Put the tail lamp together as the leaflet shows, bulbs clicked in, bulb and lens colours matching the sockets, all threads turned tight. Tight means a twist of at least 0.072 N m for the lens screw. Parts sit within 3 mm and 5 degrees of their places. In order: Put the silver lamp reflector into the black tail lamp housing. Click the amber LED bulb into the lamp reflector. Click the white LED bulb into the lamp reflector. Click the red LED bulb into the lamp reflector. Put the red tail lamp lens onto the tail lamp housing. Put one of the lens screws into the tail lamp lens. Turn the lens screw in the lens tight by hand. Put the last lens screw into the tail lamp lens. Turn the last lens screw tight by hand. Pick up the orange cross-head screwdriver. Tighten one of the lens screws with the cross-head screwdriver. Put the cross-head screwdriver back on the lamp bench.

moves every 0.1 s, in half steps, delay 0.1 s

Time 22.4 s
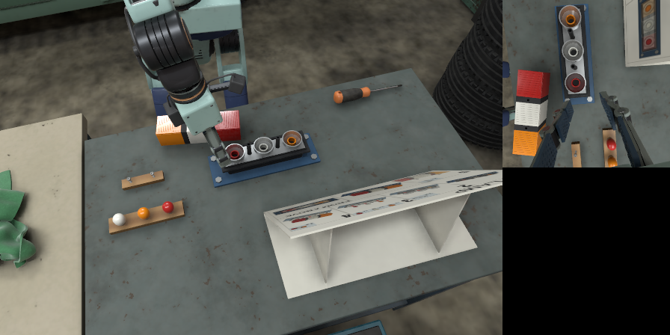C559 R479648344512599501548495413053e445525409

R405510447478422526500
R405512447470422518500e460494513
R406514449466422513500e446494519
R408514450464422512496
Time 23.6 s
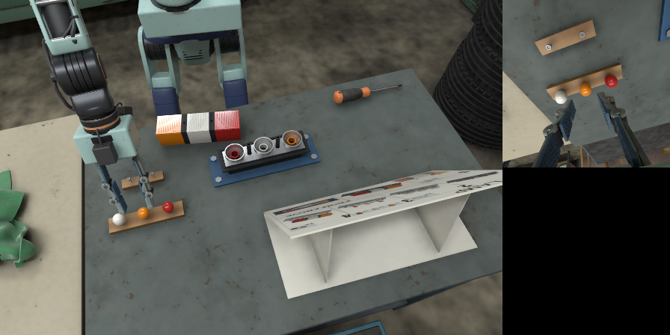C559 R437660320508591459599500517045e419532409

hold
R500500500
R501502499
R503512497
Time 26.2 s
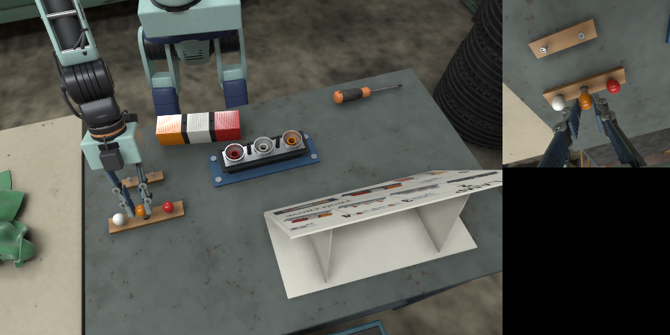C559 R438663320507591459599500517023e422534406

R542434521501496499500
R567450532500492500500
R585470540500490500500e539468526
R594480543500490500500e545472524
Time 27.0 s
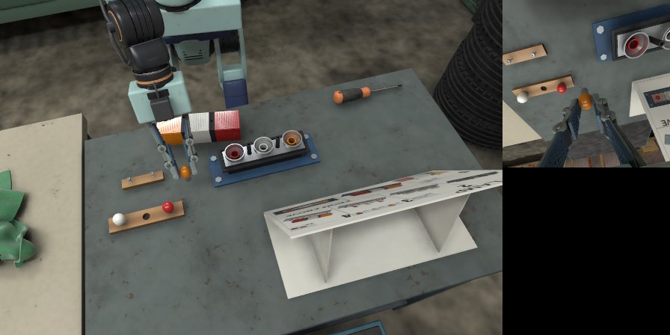C559 R467645335512591460596500527023e435520420

R594488546501490499500
R595490544501490499500
R595492544500488500500
R594492546500488500500
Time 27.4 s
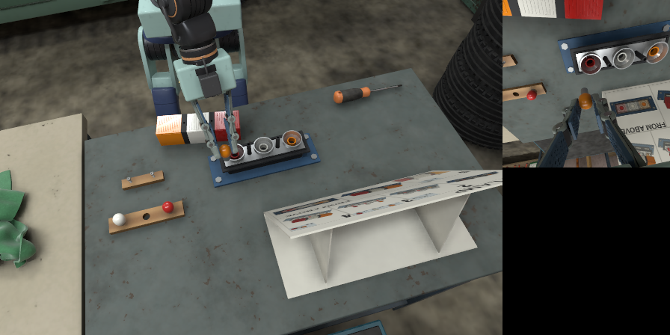C559 R488643345515591461594500535023e446516425

R595494547501490499500
R592496544501490499500
R591498543501490499500e531500501
R578502538500492500500e528504495
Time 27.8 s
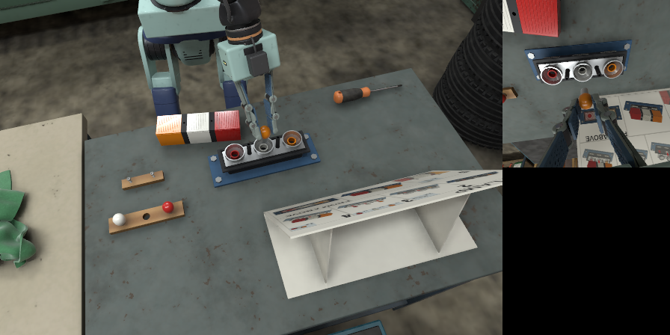C559 R509641355518591462591500542023e456515428

R559510529500492500500
R536520518
R515526507
R504518501
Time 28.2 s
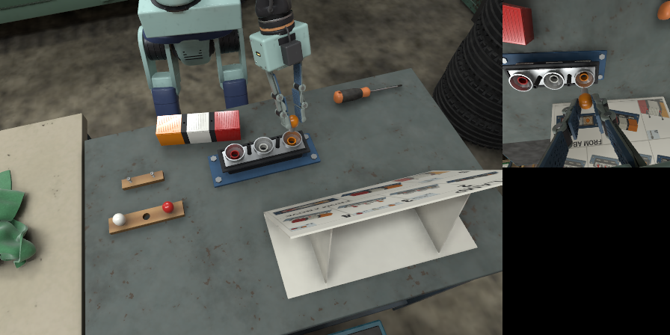C559 R522643362519591463588500547023e462516426

hold
hold
hold
R499516501
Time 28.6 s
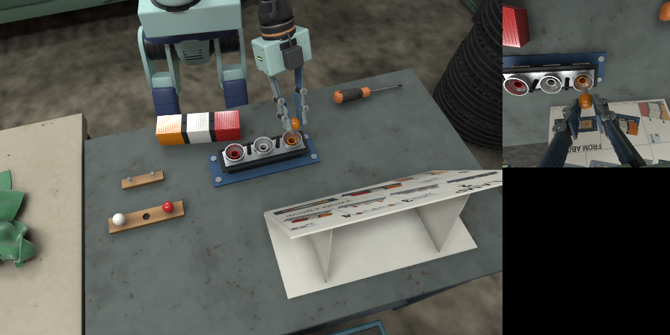C559 R523646362520591463588500547023e463517425

R499530501
R500532500
R500528500
R499524501
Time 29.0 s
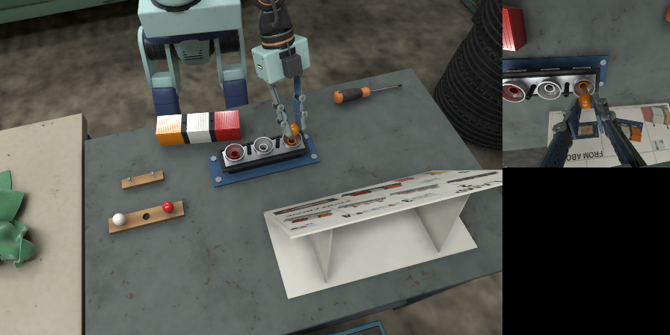C559 R523651362520591464588499547023e467518423

R499518501
R497516500
R500516500
R500516500
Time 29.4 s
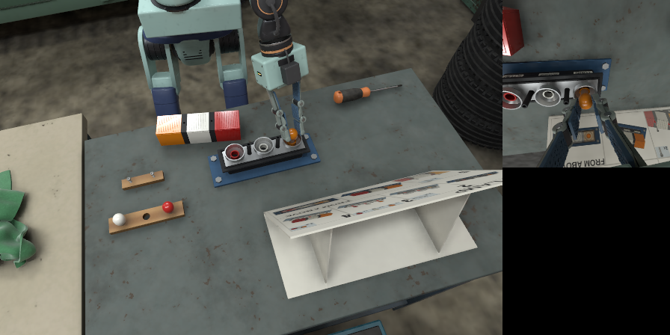C559 R522656363520591464588499547023e471520422

R500514500
R500516500
R500522500
hold
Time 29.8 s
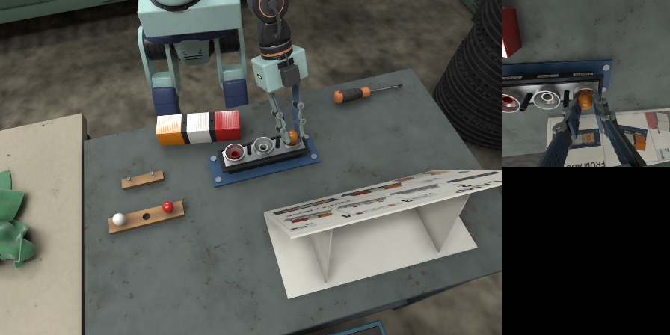C559 R522657363520591463588500547023e475521423

hold
R499514499
R499508499
R499502499
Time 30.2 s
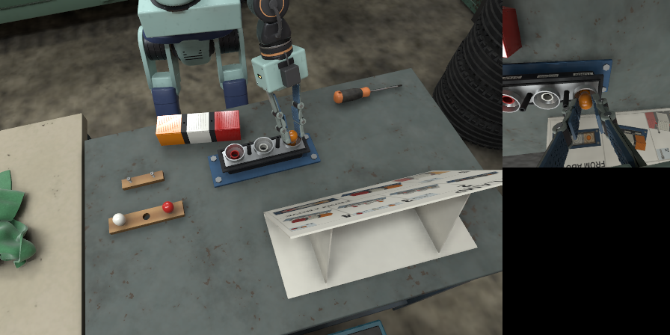C559 R522657363520591463588500547023e475521423

R500496500
R500494500500500500500
hold
hold
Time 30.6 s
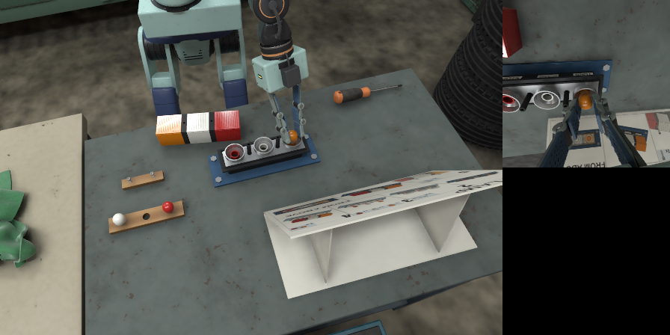C559 R522657363520591463588500547023e473521422

R499496499
R499500499499500499510
R499500499500500500508
R499500501
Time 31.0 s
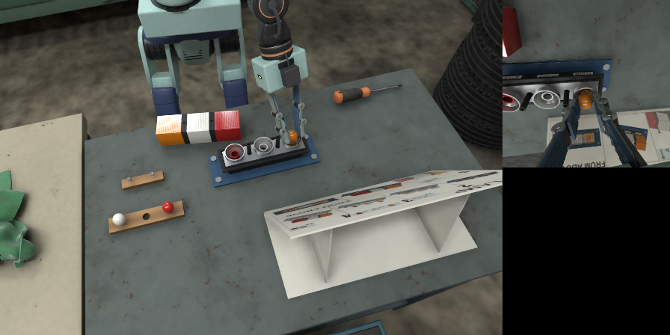C559 R522657362520591463588499547031e474521423

hold
hold
hold
R497480500
R490458496500502500500
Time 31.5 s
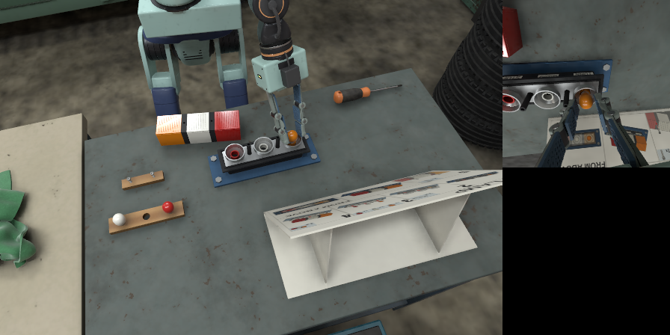C559 R522657362520591464588500547031e473521422

R462452484500504500500
R436460470500508500503
R417478463501510499500
R409492457501510499504
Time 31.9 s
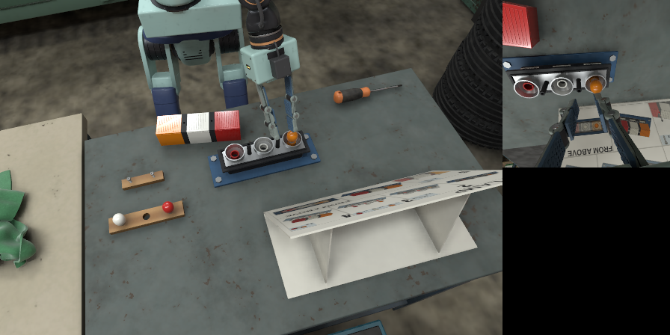C559 R515648359518591462590500544032e462517425

R403498454500512500500
R405498456500512500500
R406500457500510500500
R403502457499512501500e447508488
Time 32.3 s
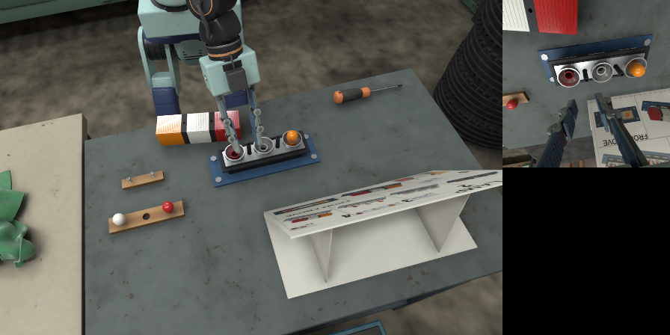C559 R494646349516591461593499536036e451517424

R403504457499512501500e447510488
R403504454500512500504e449512488
R405506456500512500500e449516485
R405508456500512500500e449518485
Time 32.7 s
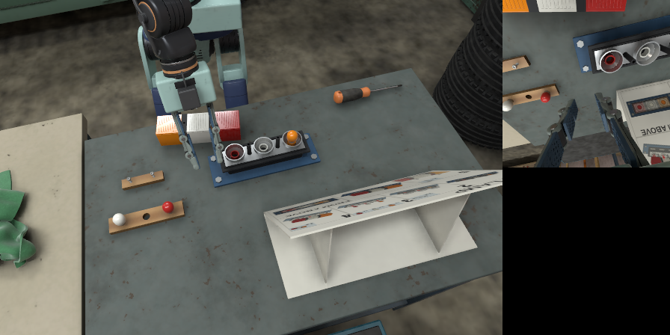C559 R473647339512591460596499528038e438519421

R403510457500510500500e451520483
R403512457499510501500e449522485
R403514457499512501500
R407514459500512500503
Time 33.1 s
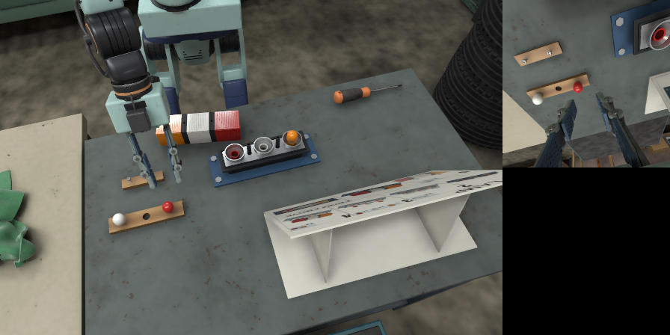C559 R452649329509591459598499520040e426524417

R410514459500512500500
R413514461499510501504
R431520469499508501500
R454526481499506501500
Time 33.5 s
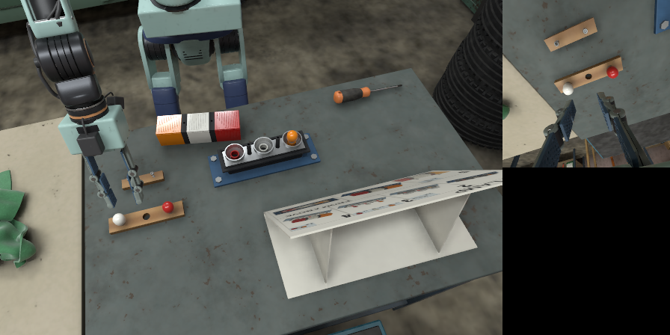C559 R432652320506591459599499512044e415531413

R475530488499504501500
R489530494
R499520499
hold
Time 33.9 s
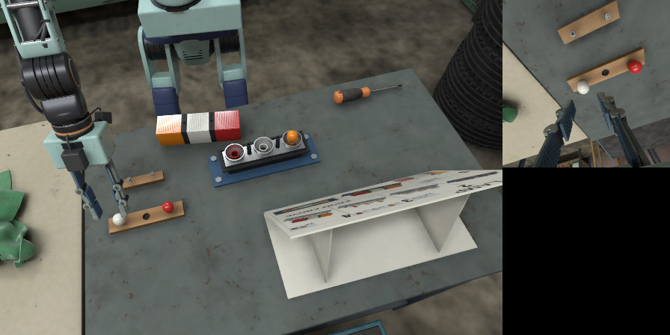C559 R425659316505591458600499509044e412536409

hold
hold
R500512500
R497526500500500500496
